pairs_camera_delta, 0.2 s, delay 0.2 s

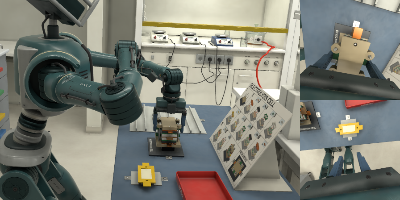R -83 51 1213, -6 96 28, 16 29 -94, 42. L 72 112 1504, -7 95 29, 100 6 6, 95. Base. Camera 619, 5 -96 -29

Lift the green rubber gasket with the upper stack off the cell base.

R: position x=+11 y=-1 z=+25 rotation rx=+0.3 ry=-4.9 rz=-1.5 | L: position x=+5 y=-34 z=-10 rotation rx=-0.2 ry=+0.2 rz=-0.7 grip=-10 | base forward=+0 left=+0 turn_left=+0.0
